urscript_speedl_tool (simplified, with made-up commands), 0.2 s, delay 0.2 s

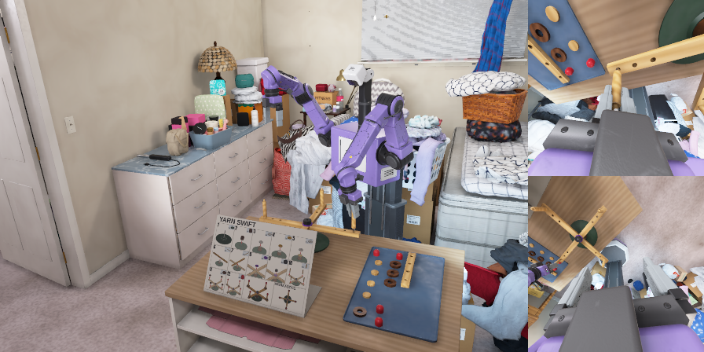R 18 432 1903, 0 100 0, -52 0 86, 94. L 339 786 1610, 21 97 14, -56 0 83, 17. Base. Camera 1770, -2 34 94, 100 6 0

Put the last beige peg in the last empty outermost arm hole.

right: speedl(in_tool([0.000, 0.000, 0.000, 0.00, 0.00, 0.00]), a=5)
right: rq_move(0)
left: speedl(in_tool([0.005, -0.002, 0.026, 0.00, 0.00, 0.00]), a=5)
left: rq_move(237)
set_base([0.000, 0.000, 0.00])
